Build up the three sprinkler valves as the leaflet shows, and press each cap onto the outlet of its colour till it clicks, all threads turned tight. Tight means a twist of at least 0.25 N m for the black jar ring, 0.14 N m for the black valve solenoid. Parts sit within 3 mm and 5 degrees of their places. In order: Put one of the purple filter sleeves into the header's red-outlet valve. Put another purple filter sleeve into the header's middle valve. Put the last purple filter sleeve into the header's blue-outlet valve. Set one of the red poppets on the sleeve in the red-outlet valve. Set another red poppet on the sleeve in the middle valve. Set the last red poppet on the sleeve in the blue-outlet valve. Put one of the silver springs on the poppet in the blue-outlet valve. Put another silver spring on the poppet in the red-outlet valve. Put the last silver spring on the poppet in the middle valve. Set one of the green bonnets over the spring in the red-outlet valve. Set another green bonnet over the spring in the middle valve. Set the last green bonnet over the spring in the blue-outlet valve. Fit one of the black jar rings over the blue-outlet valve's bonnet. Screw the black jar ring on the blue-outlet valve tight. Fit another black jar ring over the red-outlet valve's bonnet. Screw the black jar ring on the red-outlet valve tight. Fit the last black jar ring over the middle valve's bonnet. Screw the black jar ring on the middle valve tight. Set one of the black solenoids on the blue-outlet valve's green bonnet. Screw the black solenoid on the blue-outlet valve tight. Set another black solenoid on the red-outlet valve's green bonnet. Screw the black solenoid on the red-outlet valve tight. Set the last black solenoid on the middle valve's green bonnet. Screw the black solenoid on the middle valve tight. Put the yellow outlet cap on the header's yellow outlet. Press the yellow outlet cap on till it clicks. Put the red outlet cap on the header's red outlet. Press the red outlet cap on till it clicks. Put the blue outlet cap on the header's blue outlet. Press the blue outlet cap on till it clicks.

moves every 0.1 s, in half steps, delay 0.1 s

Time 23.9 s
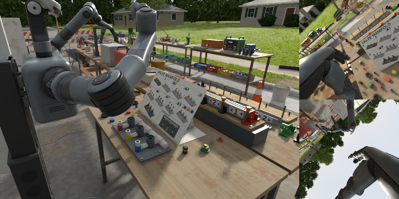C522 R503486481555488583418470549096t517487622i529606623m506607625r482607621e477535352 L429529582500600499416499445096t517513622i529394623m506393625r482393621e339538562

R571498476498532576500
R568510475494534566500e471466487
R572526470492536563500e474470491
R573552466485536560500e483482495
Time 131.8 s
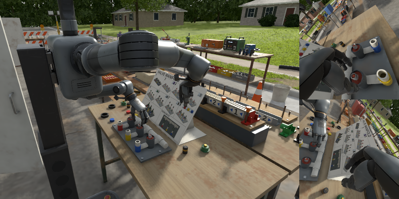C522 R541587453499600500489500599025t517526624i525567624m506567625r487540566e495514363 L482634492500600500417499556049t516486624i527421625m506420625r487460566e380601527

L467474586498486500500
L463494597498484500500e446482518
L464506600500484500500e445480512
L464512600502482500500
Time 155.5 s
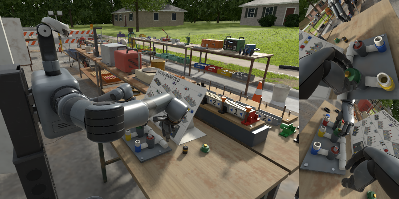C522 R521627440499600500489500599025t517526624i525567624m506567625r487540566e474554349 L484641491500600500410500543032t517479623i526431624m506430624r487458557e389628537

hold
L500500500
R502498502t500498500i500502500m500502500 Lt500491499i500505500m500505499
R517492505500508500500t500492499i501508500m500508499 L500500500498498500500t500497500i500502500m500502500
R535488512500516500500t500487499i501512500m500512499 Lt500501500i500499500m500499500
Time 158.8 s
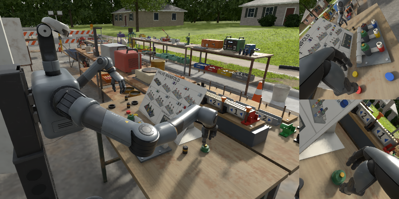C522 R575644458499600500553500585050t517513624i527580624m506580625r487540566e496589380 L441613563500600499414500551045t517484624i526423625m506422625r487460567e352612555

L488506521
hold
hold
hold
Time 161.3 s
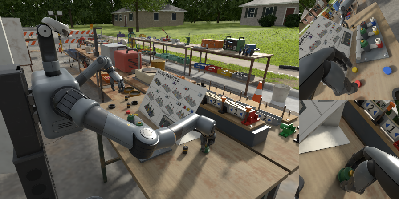C522 R576657460499600500553500585035t517519624i526570625m506573624r487540566e496595384 L440614566499600499414500551045t517484624i526423625m506422625r487460567e350611555

R498496500r500500497
R498476498t500507499i500498500m500497500
R493452497500498500500t500507499i500496500m500496499r500500497
R468436490500494500500t500508499r500500497
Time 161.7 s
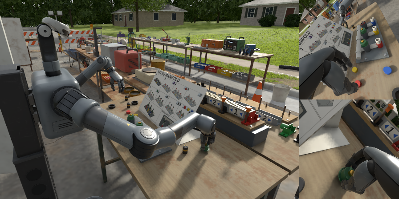C522 R575654460499600500553500585033t517522623i526571625m506572625r487540564e496595383 L440614566499600499414500551045t517484624i526423625m506422625r487460567e350611555

R439434481500490500500m500495499
R417446471500486500500t501509499i500496499m500495499r500500497e472456420
R405458469500484500500t501510498i500495499r500500497e466450419
R398470477500484502500t501512498m500494498e464452429
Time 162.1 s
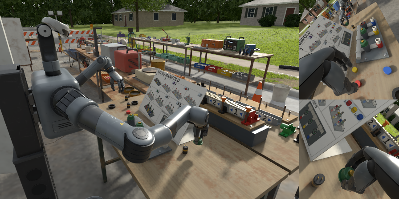C522 R558640454500600500544500590032t517522624i526570625m506572625r487540560e490584366 L440614566499600499414500551045t517484624i526423625m506422625r487460567e350611555

R393478484500482502500i500495499r500501498
R393478494500482502500
R393478502500482502500r500501499
R392478510500480502500
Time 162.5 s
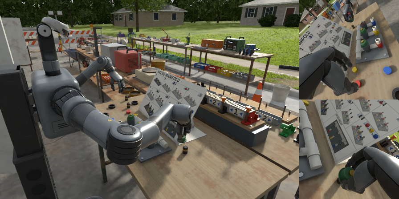C522 R535635453500600500532500595032t517522624i526570625m506571624r487541558e482573354 L440614566499600499414500551045t517484624i526423625m506422625r487460567e350611555

R394478518500480502500t502511498m500494498r500501499
R397478528500482502500
R401480535500484502500
R411484537500484502500
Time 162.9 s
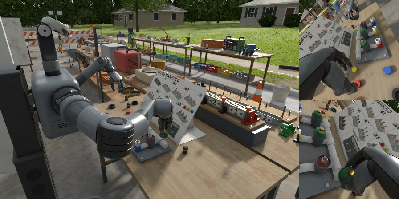C522 R515631457500600500520500598032t517522624i526570625m506571624r487542557e479567351 L440614566499600499414500551045t517484624i526423625m506422625r487460567e350611555

R426488537500484500500
R448504528500488500500
R468518516500490502500
R487514507 L500500500
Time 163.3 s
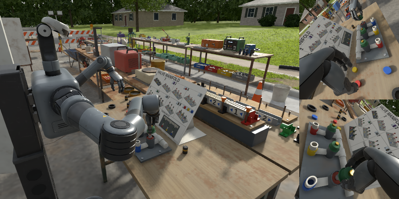C522 R499631464500600500508500600032t517522624i526570625m506571624r487542557e481572353 L440614566499600499414500551045t517484624i526423625m506422625r487460567e350611555

hold
R500500500
hold
R500502500
R500508500
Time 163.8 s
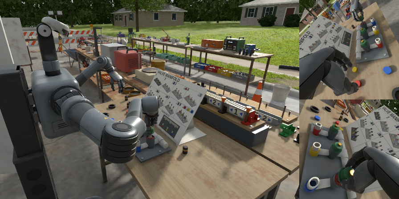C522 R499632464499600500508500600032t517522624i526570625m506571624r487542557e481573353 L439614566499600499414500551045t517484624i526423625m506422625r487460567e350611555

R500516502
R500516502
R500516500t500511498r500501500
R500520498
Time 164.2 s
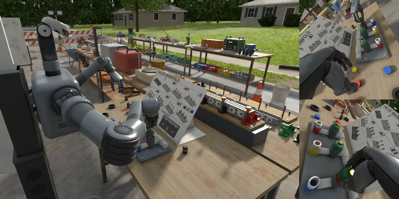C522 R499635465499600500508500600032t517522624i526570625m506571624r486542557e482575354 L440614566499600499414500551045t517484624i526423625m506422625r487460567e350611555

R500526500
R500524500
R500518500
hold
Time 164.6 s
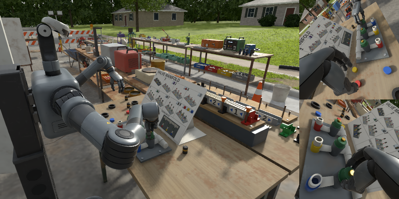C522 R499640465499600500508500600032t517522624i526570625m506571624r486543557e481578354 L440614566499600499414500551045t517484624i526423625m506422625r487460567e350611555

R498504498
hold
hold
R500500500500498500500t501508499i500496499m500495499 L508502521500492500500t500502500i500497500m500498500
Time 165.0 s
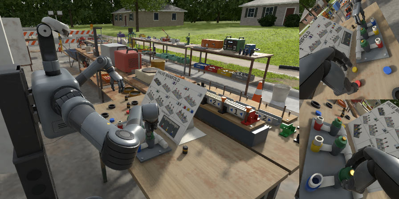C522 R499640465499600500508500600032t516522624i526570625m506572624r486543557e481579354 L440614566499600499414500551045t517484624i526423625m506422625r487460567e350611555

Rt500503500i500499500m500498500 L518510541500484500500t500508500i501492500m500492500
Rt500499500i500501500m500501500 L528528562500476500500t500513500i501487500m500487500
R500500500500498500500t500499500m500501500 L535546575500472500500
Rt500498500i500502500m500502500 L538554582502470498500
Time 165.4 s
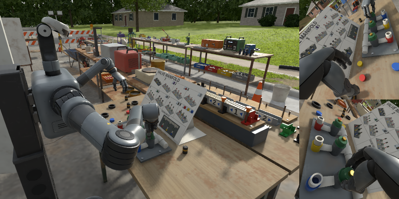C522 R499640465499600500506500600035t516521624i526571625m506573625r486543557e481579354 L445620579499600499407499536067t517495624i527411625m506411625r487460567e353610556

Rt500498500i500503500m500502500 L539556586502468498500
Rt500495500i501506500m500506500r500499501 L541556586502466500500
R500500500500498500500r500499505 L541558586502464500500
Rm500503500r500497507 L539558586502464500500
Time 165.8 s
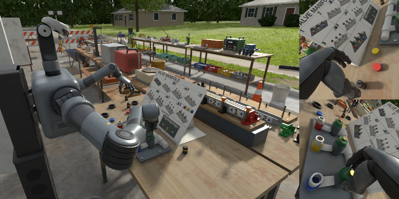C522 R499640465499600500506500600044t516517624i526577625m506578625r487542558e482579354 L454632598499600499401499511071t517497624i528410625m506409625r487460567e361611557

R500496500t501499500r500498507 L538558584502466498500
R500476500500502500500m500499500r500499505 L535552575502468498500
R504452497r500500503 L531548565502470500500
R521436484 L521542547502474500500
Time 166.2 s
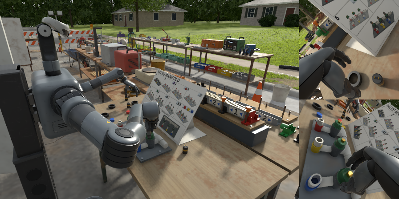C522 R500635465499600500506500600046t517516624i526578625m506578625r487540566e482575353 L461644615499600499401499487071t517497624i528410625m506409625r487460567e371611558

R543430469r500500501 L513534528502480500500
R561434458500498502500 L507520513502488500500
R570440450500496502500 L503506504
R573444447500496500500
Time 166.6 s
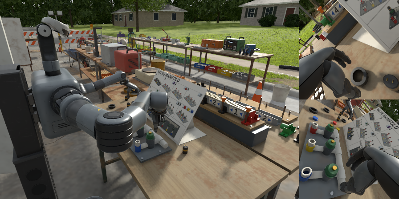C522 R512621456499600500505500600046t517516624i526578625m506578625r487540566e478560351 L463649619499600500403499477071t517497624i528410625m506409625r487460567e374612558

R573444447498496500500
R573444447498496500500e496480503
R572444450500496500500e501490504
R568448452500496500500e507504505
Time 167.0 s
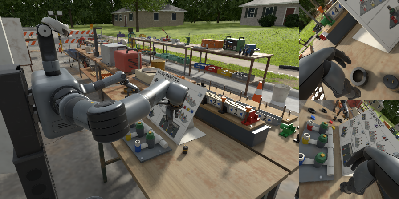C522 R528608445499600500502500600046t517516624i526578625m506578625r487540567e476554351 L463649619499600500403499477071t517497624i528410625m506409625r487460567e373612557

R563454455498496500500e514516508
R554470461
R541488472498498500500
R521498484
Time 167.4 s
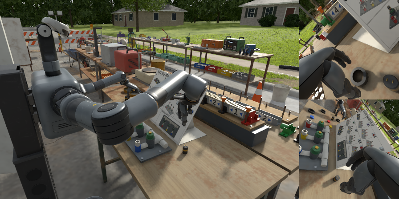C522 R540601436499600500499500600046t517516624i526578625m506578625r487540567e479558352 L463649619499600500403499477071t517497624i528410625m506409625r487460567e373612557

R505500495500500500500
hold
hold
R500500500 L505514495
